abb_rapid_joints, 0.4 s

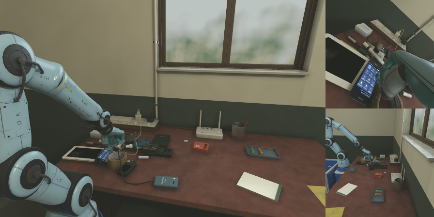R joints 0 -38 36 135 10 11 -12, 600 27 36, 0 0 -100, 100 6 0, 0, tips 25 53 95, 20 57 148, 7 52 88, -12 48 79, -27 46 71. Camera -200 -428 565, 92 22 -33, 23 -97 0
MoveAbsJ [-0.4,-38.2,35.9,134.9,9.8,10.7,-11.9], vmax, fine, tool0;
g_MoveTo 0.0;
Set_thumb [25.2,52.7,95.3];
Set_index [20.5,56.8,148.2];
Set_middle [7.0,52.0,88.1];
Set_ring [-12.0,47.6,78.5];
Set_little [-26.6,45.8,71.3];

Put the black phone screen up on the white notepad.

MoveAbsJ [1.7,-43.3,36.0,132.5,24.4,20.5,-23.6], vmax, fine, tool0;
Set_thumb [25.5,52.6,95.7];
Set_index [20.0,57.3,148.1];
Set_middle [7.0,52.0,88.0];
Set_ring [-12.0,47.6,78.4];
Set_little [-26.6,46.0,71.4];
